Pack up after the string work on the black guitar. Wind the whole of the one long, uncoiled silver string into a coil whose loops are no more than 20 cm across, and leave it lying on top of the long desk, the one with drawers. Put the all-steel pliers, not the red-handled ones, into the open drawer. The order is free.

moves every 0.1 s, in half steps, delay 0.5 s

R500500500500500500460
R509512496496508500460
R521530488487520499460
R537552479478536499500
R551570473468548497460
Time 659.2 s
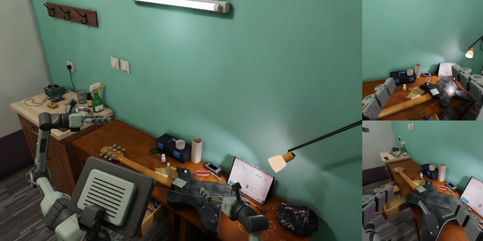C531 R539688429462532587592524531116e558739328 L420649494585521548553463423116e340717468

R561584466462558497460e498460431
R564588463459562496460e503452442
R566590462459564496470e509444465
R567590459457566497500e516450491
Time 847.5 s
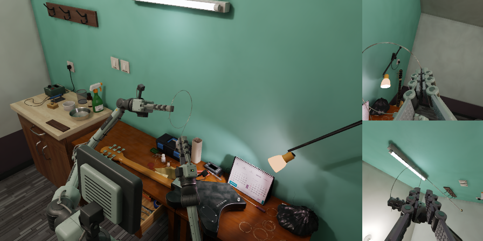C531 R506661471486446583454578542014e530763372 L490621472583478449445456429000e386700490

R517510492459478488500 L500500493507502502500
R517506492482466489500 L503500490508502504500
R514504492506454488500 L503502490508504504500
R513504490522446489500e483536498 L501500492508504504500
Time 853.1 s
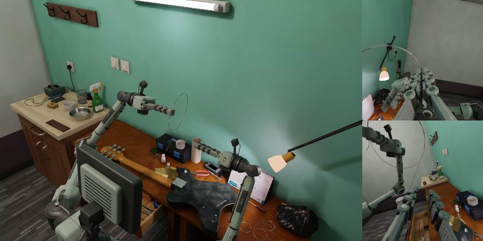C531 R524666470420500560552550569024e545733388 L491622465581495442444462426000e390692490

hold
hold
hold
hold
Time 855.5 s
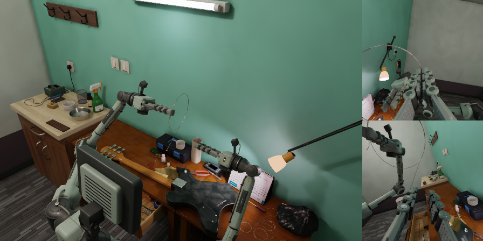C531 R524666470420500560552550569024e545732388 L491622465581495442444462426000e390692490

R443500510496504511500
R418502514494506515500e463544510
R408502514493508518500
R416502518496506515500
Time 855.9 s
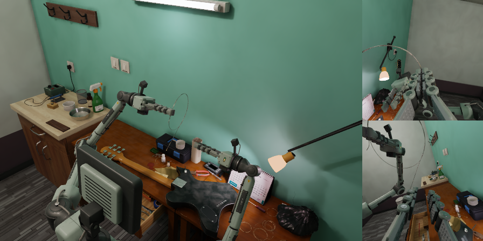C531 R524666470420500560552550569024e545733388 L491622465581495442444462426000e390692490

R434500522497502510500
R454498525
R466496525
R482498516500500500500
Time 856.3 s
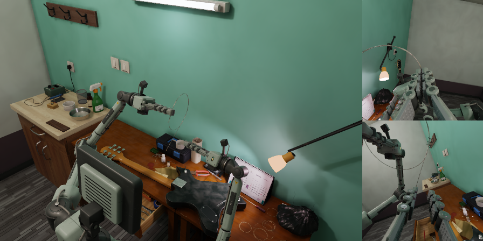C531 R508666472423494564549558565024e538741390 L491622465581495442444462426000e390692490

R495500506
hold
R500500500500500500476
hold
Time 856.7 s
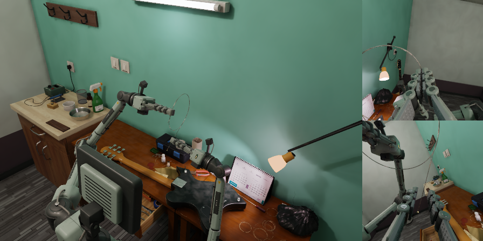C531 R497666478424492565548561563024e533742394 L491622465581495442444462426000e390692490

hold
hold
hold
hold
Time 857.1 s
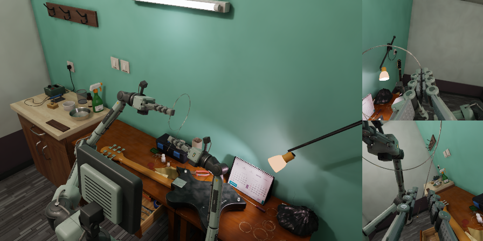C531 R496666479424492565548561563024e533742394 L491622465581495442444462426000e390692490

hold
hold
hold
hold
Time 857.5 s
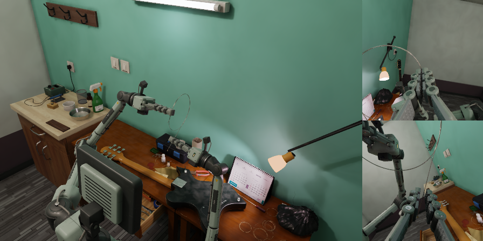C531 R496666478424492565548561563000e533742394 L491622465581495442444462426000e390692490

hold
hold
hold
hold
R506502498491498504500 L499502498503500498500
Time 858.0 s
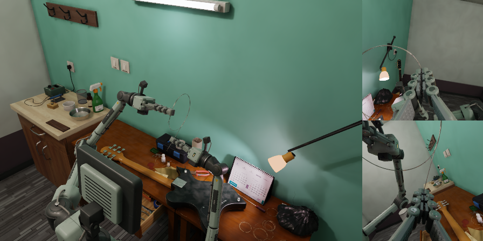C531 R496666478424492565548561563000e533742394 L491622465581495442444462426000e390692490

R514506499481496512500 L499506498509500496500
R523508498470492517500e508490501 L499510498512500493500
R531508494461488524500e511484502 L498512497516502491500
R532504493456488528500e516480498 L495514496517502490500
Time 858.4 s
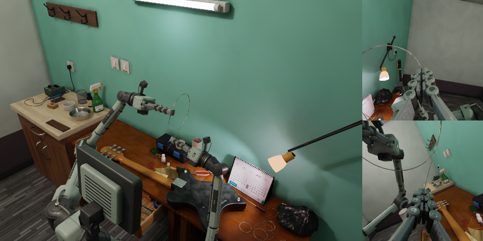C531 R496666478424492565548561563000e533742394 L491622465581495442444462426000e390692490

R532500493456488528500e516480498 L496514495519500488500
R530492490457488530500 L498516497520500490500
R529488486458488531500 L496514498520500490500
R526482481460488533500 L496512495517500490500
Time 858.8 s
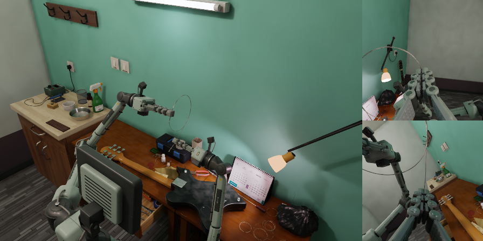C531 R501667478421495561535579551000e535740394 L491624465581496441442472423000e391693490

R520478480460488533500 L496514495517500490500
R517476480463488530500 L496514498516502491500
R516476481470488530500 L497510500514502492500
R512482489479476528500 L499506498509500496500
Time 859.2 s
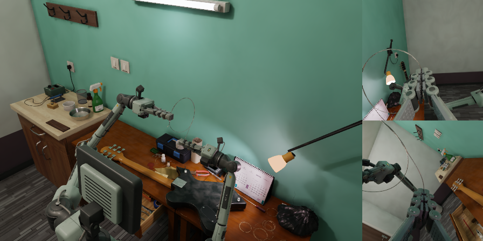C531 R508666475417496555511597523000e539736393 L490627464580498441441488420000e390696490

R508490497486466528500e477488532
R503490500477470532500e481494524 Le494494499
R500486500461482534500e489508506
R499484498448490534500e497516492
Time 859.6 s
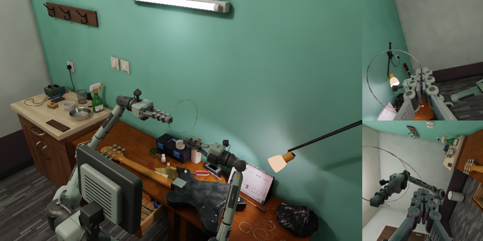C531 R512661471413490549486599496000e541733392 L489630464580499440440502420000e390698491

R496484498444492535500
R497486500444494535500
R500486500442494533500
R499486498443496530500
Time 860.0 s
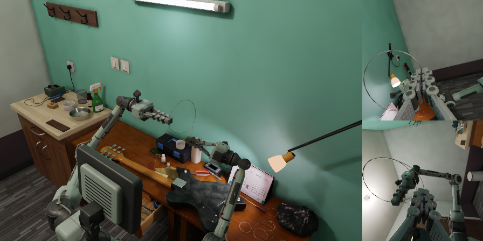C531 R513658470409476534466590472000e538732396 L489630463580500440440504420000e389697490

R497486500447500522500
R490490503454512495500e544462472
R485492506460522467500
R483492508464526455500
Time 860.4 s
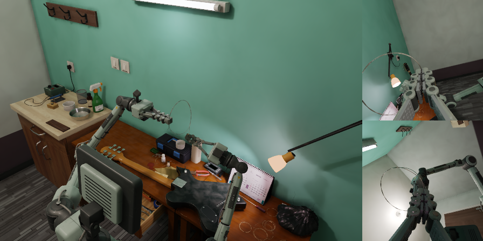C531 R512655470414470542449558437000e540736392 L489630464580500440440504420000e389697490

R485492506463528450500
R485494506462528449500
R488494507463530450500e514370502
R489492506467530452500
